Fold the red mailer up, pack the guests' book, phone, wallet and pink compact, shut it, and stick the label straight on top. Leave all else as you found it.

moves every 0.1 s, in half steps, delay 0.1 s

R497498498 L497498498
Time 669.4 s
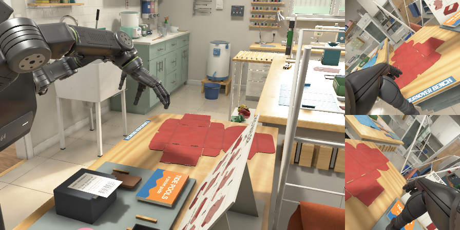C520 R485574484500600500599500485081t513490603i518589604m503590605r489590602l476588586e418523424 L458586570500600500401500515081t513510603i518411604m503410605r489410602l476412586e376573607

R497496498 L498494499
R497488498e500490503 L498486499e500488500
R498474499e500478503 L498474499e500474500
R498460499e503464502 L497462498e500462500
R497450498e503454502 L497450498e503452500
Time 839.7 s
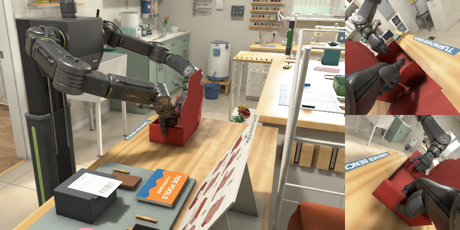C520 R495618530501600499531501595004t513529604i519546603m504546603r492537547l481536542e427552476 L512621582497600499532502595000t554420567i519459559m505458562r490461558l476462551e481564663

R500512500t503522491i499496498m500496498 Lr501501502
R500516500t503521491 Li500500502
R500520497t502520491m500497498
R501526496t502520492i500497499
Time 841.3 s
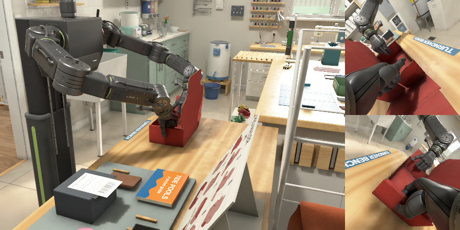C520 R495620530503600498531501595005t514528604i519545603m504545602r492537546l481536542e428553477 L512621583497600499531502595000t554420567i519459559m505458562r490461558l476462551e482564662

R498506496t500499500i500499500m500499500r500500501 Li499501502
R500500497i500501500m500501500
R500498497t500498500i500502500m500502500 Li500500502
R498498499t500498500i500502500m500502500 L499524504
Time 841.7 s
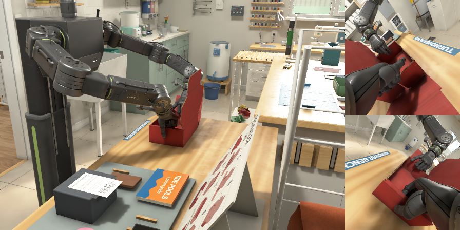C520 R495619530501600499531500595009t514526604i519547604m504547603r492537547l481536542e427553476 L512621582497600499532502595000t554420567i518460559m505458562r490461558l476462551e482564663

R500498500t500497500i500502500m500502500r500500499 L499522504
Rt500494500i500508501m500508501r500498502l500500502
R500498500i500509501m500509502r500499503l501498504
R500498500t499496500i501508501m501508502r500499504l501498505
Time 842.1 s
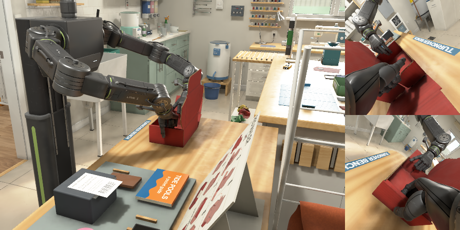C520 R495619529500600500532500595019t513521604i519553604m504553603r492536548l481535543e427553476 L512621582497600499532502595000t554420567i519459559m505458562r490461558l476462551e481564663

Rr500499502l500499502
Rr500498503l500499503
Ri500501500m500501500r500498503 Li500499502r501501501
Rm500501500
Rr500500502l500500501
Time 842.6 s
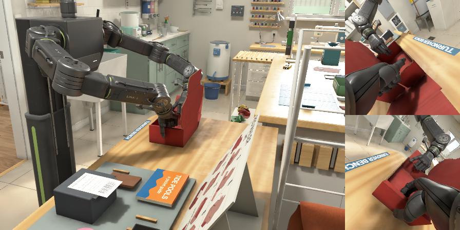C520 R495618529501600500532500595028t513519604i520559605m505559605r492533553l482533549e427552476 L512621582497600499532502595000t554420567i519459560m505458562r490462558l476462551e482564663

Rr500500503l501500501
R502494501 L501514506
R499476502499498502500r499500503 L500496507r501500502
R499454502r499501503 L498466509i500494511m500496509r500494511l500498507
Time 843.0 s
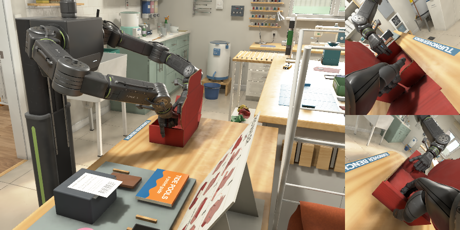C520 R495617529500600500531500595028t513519604i520559605m505559605r492533556l482533550e427552476 L512621583497600500532501595000t554420567i519458561m505458562r490462558l476462551e482563663

R500434503499502502500r500501500e497462490 L496430515i501485521m500491518r498485523l500494515
R501428506500508500500t500495500i500506500m500506500e499458492 L492400527500498500500i500495507m499496508r499494509l500498505
R503434512500520500500t500489500i500512500m500512500e498460493 L495390544494492501500i500494507m500491511r500493508l500495508
R508446516500530500500t500484500i500516500m500516500e504464498 L502402561487482500500
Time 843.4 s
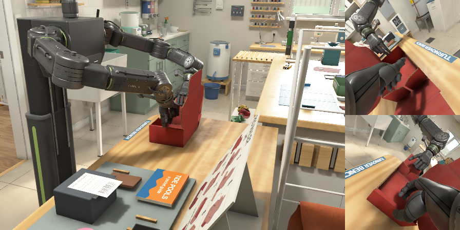C520 R496605530500600500536500593039t513514604i520565605m505565605r492534556l482533550e426545474 L512606587497600499530502595000t554420567i519450575m505452576r490453574l475459562e481557670

R516458519500538500500t500484500i500515500m500515500 L516426579479472502500i500497503m500496506l500496506
R514472518502534501500i500510500 L524448592473466502500m499497502
R508484513 L527460598469462505500
R501494506501508498500 L526464599468460503500m500499501
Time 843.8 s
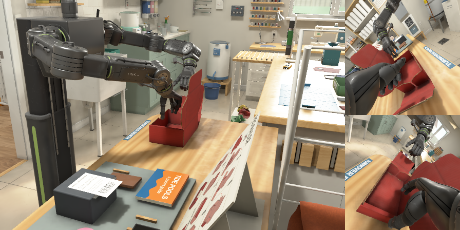C520 R498600533499600500553501585068t513499604i520580605m505580605r492534556l482533550e426540474 L515595599498599486514514598000t554420567i519447578m504446582r490450578l475455567e475553682

L524466598469458502500i500500501e431474576
L522470581474464501500
L513482550
L506494519494492501500
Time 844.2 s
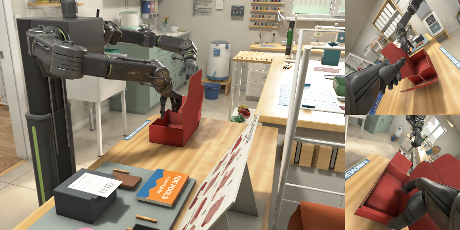C520 R498599533500600500555500584070t512498604i520581605m505580605r492534556l482533550e426540474 L519589615502595468491532594000t554420567i519447579m504446583r490450578l475455568e462549696

L500500503
hold
R498500499
hold
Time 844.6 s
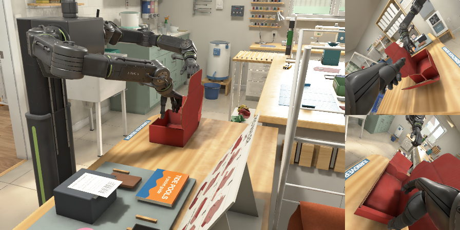C520 R498599533500600500555500584070t512498604i520581605m505580605r492534556l482533550e426540474 L520589616502594467489533594000t554420567i519447579m504446583r490450578l475455568e461548697

hold
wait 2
R494500498 L497498498
R492498497 L494498498
L494498498
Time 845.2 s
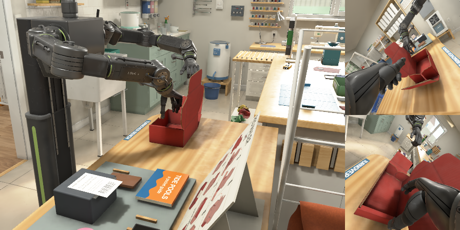C520 R498599533500600500555500584070t512498604i520581605m505580605r492534556l482533550e426540474 L520589616502595467489533594000t554420567i519447579m504446583r490450578l475455568e461548697

R495498496
R497500498
hold
hold
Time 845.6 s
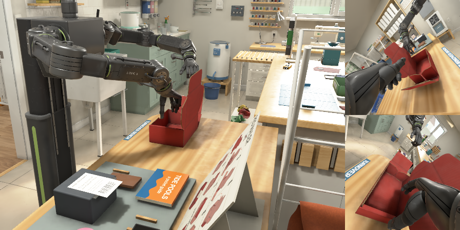C520 R498599533500600500555500584070t512498604i520581605m505580605r492534556l482533550e426540473 L520589616502595467489533594000t554420567i519447579m504446583r490450578l475455568e460548698

Lt501501501i500500502
Lt509514510i500496513m500497505r500501499
Lt507540525i500483524m500488514r500506495l501503498
Lt486564534i501469521m500478518r501512490l502507494
Lt454570526i501471509m501472514r501515484l504511488
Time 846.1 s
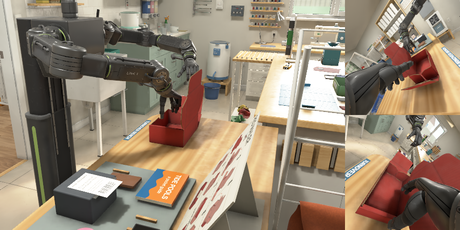C520 R498599533500600500555500584070t512498604i520581605m505580605r492534556l482533550e426540473 L520589616502595467489533594014t560457592i519428604m504434598r490456573l476458565e460548697

Lt454552511r501510485l507510487
Lt473528500i500494499m501489502r501504490l505504491
Lt492513497m500494501r501501495
Lt495505499r500500496l501500497
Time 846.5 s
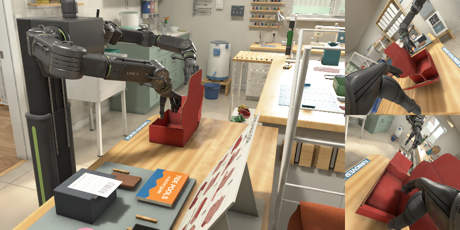C520 R498599533500600500555500584070t512498604i520581605m505580605r492534556l482533550e426540473 L520589616502595467489533594081t517507604i520410604m505413605r491466558l481467553e460548697

R502500507500508500500 L497502500t495494500i500508501m500507500
R514504521500524500500 L498508503t497488501i500512501m500512500
R525508536500542500500 L501516506t499488501i500512500m500512500
R529514544500552500500 L501520508i500505500m500505500
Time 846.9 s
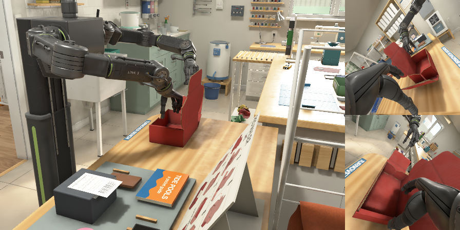C520 R499600535499600500562500579070t512498604i520581605m505580605r492534556l482533550e427539474 L520590616502595467489533594069t513502604i520421605m505420605r491466555l482467550e460549698

R528532543500550500500 L501522508t500496499i500504500m500504500
R521572533500538500500e538520533 L501522508t500503500i500504500m500504500
R513602520501524498500e532544531 L500518507t500503499i500501500m500501500
R506610509500512497500 L498510503t500500499i501500500m500501500
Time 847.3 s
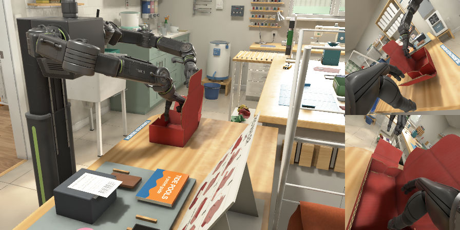C520 R505609542499600500581501558070t512498604i520581605m505580605r492534556l482533550e434539479 L520594618502594467489533594059t513498606i519427605m505426605r491466555l482467550e460550697

R500596503 L497502500t500500499
R497574500 Lt500497500
R496552499 Lt500492500i499505500m500505499l500500499
R496528499 Lt500499500i499500500m501500500
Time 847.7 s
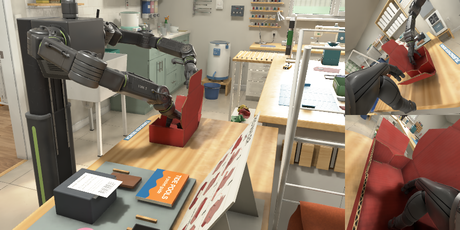C520 R505625543499600500583500556070t512498604i520581605m505580605r492534556l482533550e437548483 L520595618502595467489533594058t513497605i520426605m505427605r491466555l482467550e460551697

R497510498500500500500 Lt499500500i500499500m500499500
Ll501500500
hold
hold
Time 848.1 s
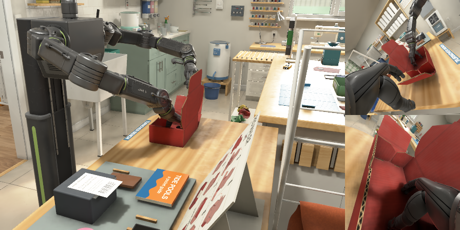C520 R505627543500600500583500556070t512498604i520581605m505580605r492534556l482533550e437550484 L520595618502595467489533594056t512495605i520427605m505427605r491466555l482467550e460551697

R496504499
R496510499m500501501
R496514499
R497520498
R497522498
hold
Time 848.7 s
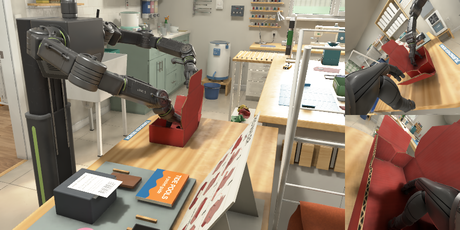C520 R505627543501600501583499556070t512497604i520581605m505580604r492534556l482533550e437551484 L520595618502594467489533594056t512495605i520427605m505427605r491466555l482467550e460551697

hold
R495522496t500502501m501503502
hold
hold
R495524496 L501532496
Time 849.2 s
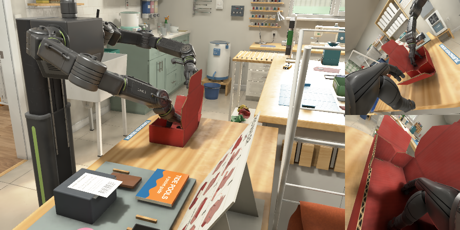C520 R506627543501600500583499556070t512497605i520581605m505579604r492534556l482533550e437551484 L520595619502594467489533594056t512495605i520427605m505427605r491466555l482467550e460551697

R495528496t501503500m501504502 L502562494500502500500
R495530496m501505503 L500574493
L500566493
Rt500504501m501506503 L500552493
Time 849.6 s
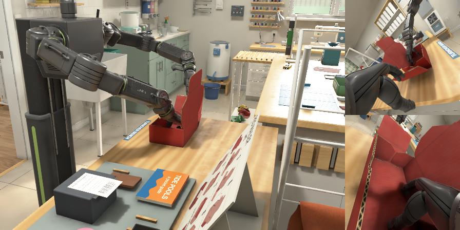C520 R506627543501600500583499556071t513496604i520581605m505579604r492534556l482533550e437551484 L520605618502594467490533594056t512495605i520427605m505427605r491466555l482467550e461554695

Rt500505501 L500542493e506514489
L496522475500510500500e516510482
Rt500505501m500507502 L495502454500522500500
Rt500506501m500508502 L494482441500532500500
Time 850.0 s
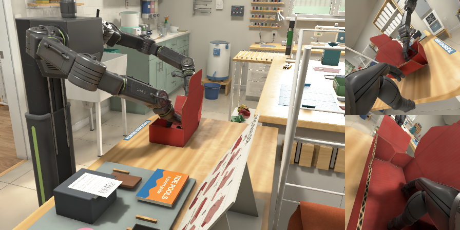C520 R506627543502600500583498556071t513496604i520581605m505579605r492534556l482533550e437551484 L519611615501594467494533594056t512495605i520427605m505427605r491466555l482467550e462558693

L495472436500534500500
Rm501508502 L493472435500534500500
Rt500506501m501509502 L492478434499532502500t500502500i500498500m500497500
Rt500507501 L492484434492528501500
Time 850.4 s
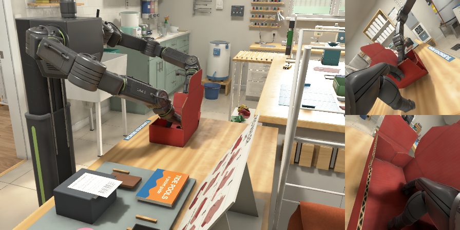C520 R506627543502600500583498556070t513497604i520581605m505579605r492534556l482533550e437551484 L517606603493594467516534593057t512495605i520426605m505426605r491466555l482467550e471561683

L489490434482524504500t500503499i500497500m500496500
Rm500510502 L488496436474520508500t500504499i500496500m500494500
L487504438470516510500t501501500i500499500m500497501e511534456
Rt500507501 L487512438467510511500e507536458
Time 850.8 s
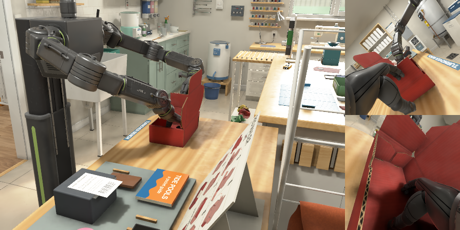C520 R506627543502600500583498556070t513497604i520581605m505580605r492534556l482533550e437551484 L515604592485590458526544586064t512499604i520422605m505422605r491466555l482467550e474564677

Rm500510502 L484520438470506510500t500496500i500503500m500502500
L484526441484502505500t500496500i500504500m500504500
Rt500507501 L485528444500500500500t500498500i500501500m500500499
Rm500511501 L489526454518500493500t500492500i500504500m500502500
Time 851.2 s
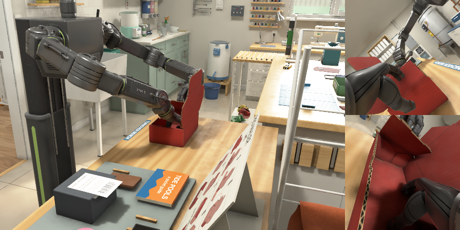C520 R505627543502600501583498556070t513497604i520581605m505580605r492534556l482533550e437551484 L511607581479581446527558577057t513495604i520426605m505426605r491466555l482467550e475571669

L492524464527500490500t500497500i500503500m500503500
L495528476527500490500t500496500i500505500m500505501
Rt500507501 L498532483522498494500t500496500i500503500m500502500
Rm500511501 L500530493514500495500t501485499i499507500m500506500r500500498l500500499
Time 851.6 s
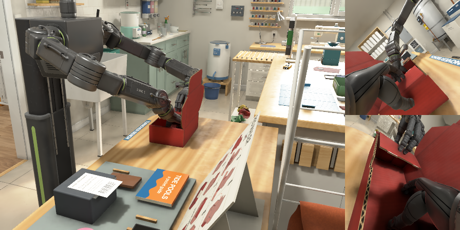C520 R505627543502600501583498556070t513498605i520581605m505580605r492534556l482533550e437551484 L509613575484590459529544585048t513491604i520431605m505430605r491466555l482467550e478570665

L504524501507500498500t501484498i499507499m500507499l500500498
L505518506t500492499i500503500m500503500r500500498
Rm501512501 L505516506t500496500i500501500r500500498l500499498
Lt500499500
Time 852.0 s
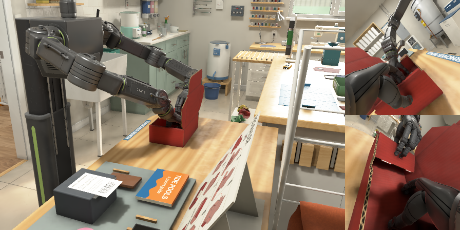C520 R505627543502600500583498556070t512498605i520581605m505580605r492534556l482533550e437551484 L510615576485591462530541586038t513484604i520433605m505433605r491466553l482467548e478570665

L504510501t500496500i500505500m500505500
hold
Rm500512500 Lt500495500i500505500l501500501
Lt500494499i500505499m500504499
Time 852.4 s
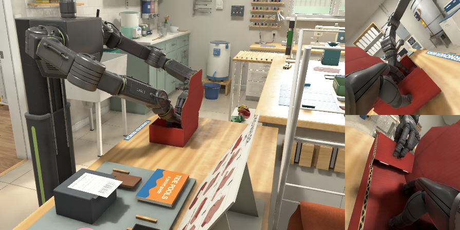C520 R505627543502600501583498556070t513498605i520581605m505580605r492534556l482533550e437551484 L510616577485591462530541586035t513483604i520436605m505436605r491466552l482466547e478570665

hold
hold
L502510497t500495500i500503500
L502516497t500496500i500502500m500502500
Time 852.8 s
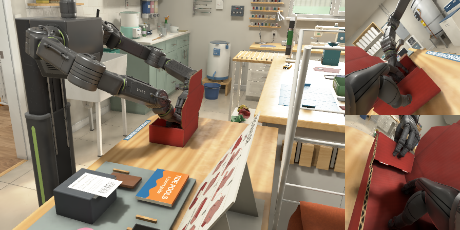C520 R505627543501600500583499556070t513498605i520581605m505581605r492534556l482533550e437551484 L510616577485591462530541586033t513482604i520437605m505437605r491466552l482466548e478570665

L502520497t500499500i500501500m500501500
L501524496t500500499i500499500m500499500
L500530493t500501500m500498500
L500534493t500499500m500499500
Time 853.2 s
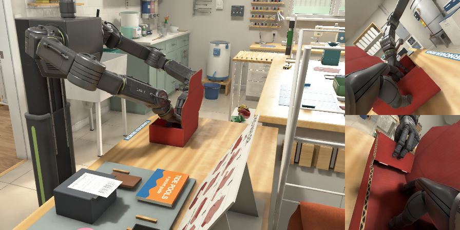C520 R505627543501600500583499556069t512499605i520581605m505581605r492534556l482533550e437551484 L510617576486591462530541586035t513484604i520437605m505437605r491465550l482466548e477571664

Rt501505500 L500534493t500499500i500499500m500499500r500500502
R500534500 L499534492t500501500i500497500m500497500
L500534490t500502500i500495500m500494500e501508488
Rt502504501m502510501 L498534489i500495500m500494500r500502504
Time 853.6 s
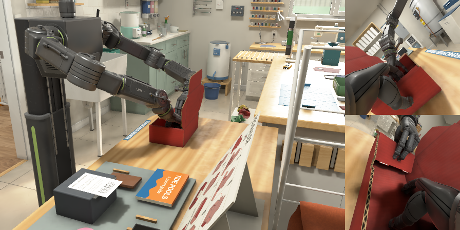C520 R505627543501600500583499555069t512499604i520581605m505582605r492534556l482533550e437551485 L510618575488592462531540586042t513488604i520434605m505434605r491464547l482466548e477571663

L498532489i500496500m500498500r500502506
R501534498t502503501 Li500499500m500501500
Rm502510501 Lt500496500i500501500r500502507
Lt500494500r500502508
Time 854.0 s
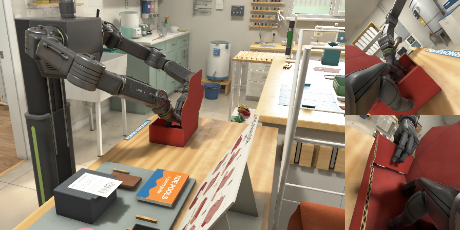C520 R505627543502600500583499555069t512499604i520581605m505581605r492534556l482533550e437551484 L509619574488592462531540586050t512493604i520430605m505431605r491464547l482466548e478571663

Rt502504501
Lt500493500i500501500r500501509
Rt502503501m502510501 Lt501492500r500502509
Lt500497501i500503500m500502501r500502512l500501502
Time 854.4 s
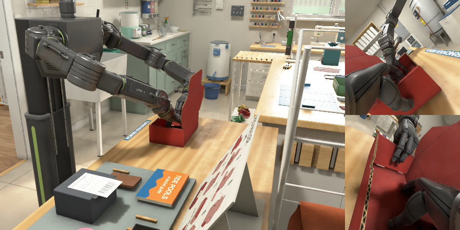C520 R505627543502600500583499555069t512499605i520581605m505581605r492534556l482533550e437551484 L509619575488592462530540586048t512492604i520431605m505431605r491465548l482466548e478571663

L501520496504500505500t501493500m500502500r500502508
L501516498508500503500t501490500i500503500m500503500r500501506l500501500
Rt503503500m503511500 L502514501514500501500i500503500r500500505l500500499
L503512502521502498500t501490500m500502500r500500504l501499498
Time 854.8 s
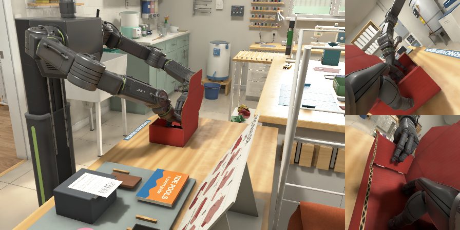C520 R505627543502600500583499555070t512498605i520581605m505581605r492534556l482533550e437551484 L509619575489593465530537588044t512490604i520434605m505434605r491466549l482467549e478570663

L503512502525502496500t501490499i500503500m500502500
L505512504526500495500m500503500
Rm501510501 L505512504526500495500t500491499i499503500m500504500
L505512504526500495500t500491499i499504500m500504500r500500503l500500499
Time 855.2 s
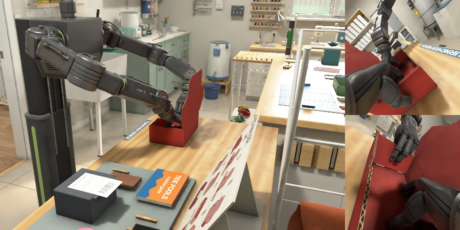C520 R505627543501600500583499555070t513498604i520581605m506581605r492534556l482533550e437551484 L510619576493598481532520593033t513483604i520438605m505438605r491465549l482466548e481565663

Rm501510501 L505512504526500495500t500490498i500505499m500504499r500500502
Rt501503501 L503510502526500495500t501489498i500505499m500505499l500500499
L503510502524500495500t501489498i500505499m500505499
L503508502520500497500t501489498i500505499m500505499
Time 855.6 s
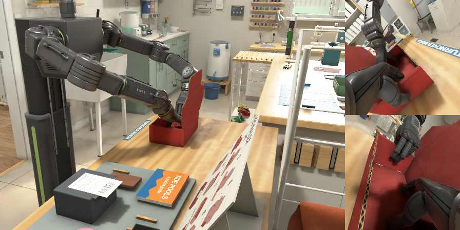C520 R505627543501600500583499556070t513498604i520581605m506581605r492534556l482533550e437551484 L510620577498600495533505594023t513478604i520442604m505442604r491465548l482466547e483562661

Rm500510501 L503504502t501488497i500506499m500505499
Rt501503501 L502500501t501487496i499506499m500505499l500500499e505486496
L503496500t501485496i499506499m500505499r500500502e503488500
Rt501503501m500511501 L503494500t502484495i499507499m500506498r500500501
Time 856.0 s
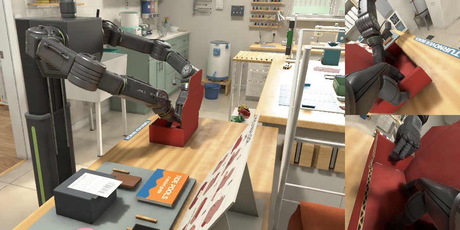C520 R505627543501600500583499556070t513498605i520581605m506580605r492534556l482533550e437551484 L510619578499600501533499595017t513475604i519446604m505446604r491465549l482466546e484560659

L503494500t502482494i499508498m500507498
Lt502481493i499508498m500507498l501499499
Rm500512501 Lt502479493i499508498m499507498
R494532498m500513501 Lt502478491i499508497m499507497
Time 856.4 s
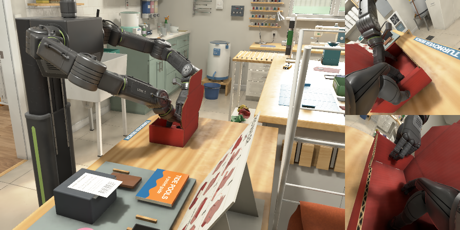C520 R506627543501600500583499556070t513497605i520581605m505580605r492534556l482533550e437551484 L510619578499600502533499595012t513474604i519449604m505449604r491465549l482466545e484559660

Rt501504500 Lt502476490i499509497m499508497r500500499
Lt503475490i499510497m500509497l500500499
Rm500513501 Lt503474489
Lt503472488i499510497m500509496
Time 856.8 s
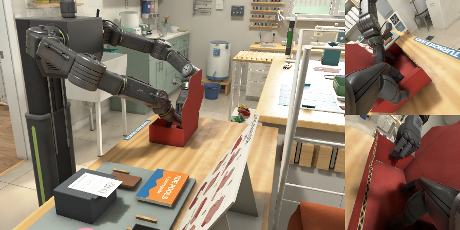C520 R505627543501600500583499556070t513498604i520581605m505580605r492534556l482533550e437551484 L510619578499600502533499594010t513473604i519451604m505451604r491464548l482466544e484558660

Rm500513501 Lt503471486i499509496
R497532498 Li499510496r500500499
Rt501504501 L502500497t503474488i499508497l500499499
L503504500t503476489i499507497m500506496r500500499
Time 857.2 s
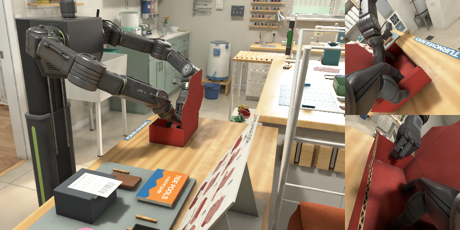C520 R505627543502600500583498556070t513498604i520581605m505580605r492534556l482533550e437551484 L510619578499600502533499594008t513472604i519452604m505452604r491464548l482466544e484558660

L503508500t502477490i499506497m500505497
Rm500514501 L503514502t502478491i499506498
Rt501504501 L504520505t502479491i499505498m499505498
L504526505m499504498
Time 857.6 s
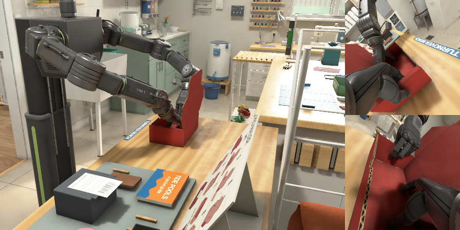C520 R505627543502600500583498556069t513499605i520581605m505581606r492534556l482533550e437551484 L510619578499600501533499594008t513473604i519452604m505452603r491463547l481465543e484559659

Rt501503500 L505532506
Rm500512500 L505536506t502480492i499506498m500505498
Rt501501500 L505538506
Rm500510500
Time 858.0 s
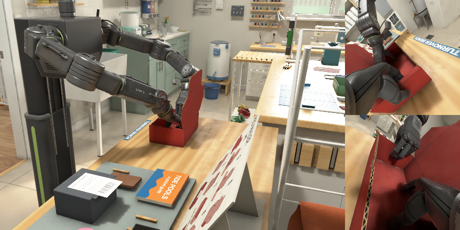C520 R505627542502600500583498556068t513501605i520581605m505583606r492534556l482533550e437551484 L510619578500600502533498594008t513473604i519453604m505453603r491464546l481465543e484559659

Rt501500500
Rt501499500
Rm501509500
Rt501498500 L506538509501498506500
Rm501508499
Rt501498500
Rt501497500m501507500
L504534508t502476491i499507498m500505498
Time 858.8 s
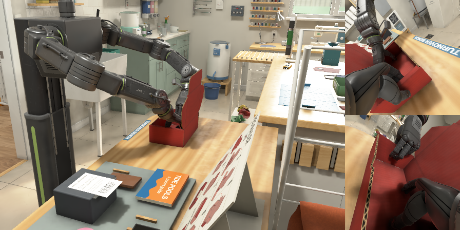C520 R505627542501600500583499555069t512500604i520581605m505583605r492534556l482533550e437551485 L511620578501600502533498594008t513474604i519453604m505453603r491464545l481465543e484559659

R502534501t502497500m501506501 L504524505t503470486i498510496m499508496
L503512502
Rt502497500 L503504502t503470486
Rm501507501 L503498500m500509496r500500501
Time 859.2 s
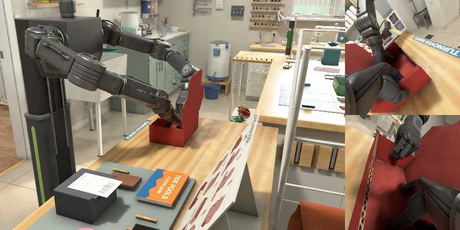C520 R506627543501600500583499556071t512497604i520581605m505580604r492534556l482533550e437551485 L510619578500600503533498594008t513473604i518453604m504453603r491463546l481465543e484559659

L503496500i499511495
L501496498
Rt502501501m501510502 L501496498
L501494498m500509495
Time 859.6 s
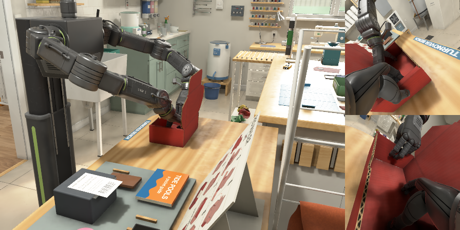C520 R506627543501600500583499556071t513496604i520580605m505579604r492534556l482533550e437551485 L510619578499600503533498594006t513472604i519454604m504454603r491463547l481465543e484559659

R492534497t501502500m500511502 Li499509496
Rt501502500m500512502
R492532497t501503500
Rm500512502
